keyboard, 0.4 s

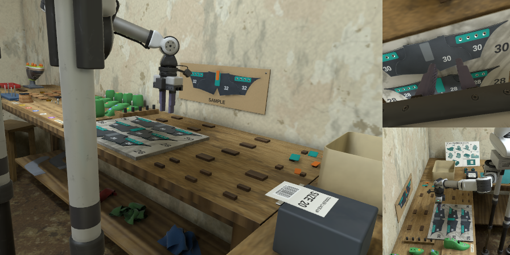R -80 189 1012, 0 100 0, 74 0 -68, 36. Base. Camera 280, 1 24 97, 100 -6 0

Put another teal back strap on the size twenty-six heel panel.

> d22 r11 s12 q1
